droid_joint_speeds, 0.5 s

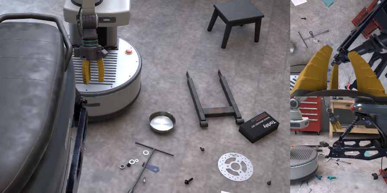R joints -8 48 121 -16 128, 520 69 555, 45 6 -89, 78 -51 36, 51. Torso joints 227. Camera 1754 232 1654, -72 3 -69, 0 100 5

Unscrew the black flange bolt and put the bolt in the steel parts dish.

[0.01, 0.13, -0.08, -0.05, -0.03, 0.66, 0.000]
